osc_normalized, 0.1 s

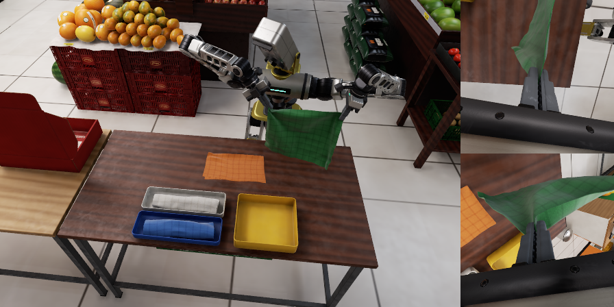R 312 -18 339, 11 64 -76, -10 77 63, 2. L 314 286 346, 0 -21 -98, -100 0 0, 2. Base. Camera 1388 70 1159, -67 -16 -72, -24 97 0

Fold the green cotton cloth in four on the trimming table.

[0.000, 0.000, 0.000, 0.000, 0.000, 0.000, 1.00, 0.000, 0.000, 0.000, 0.000, 0.000, 0.000, 1.00, 0.000, 0.000, 0.066]
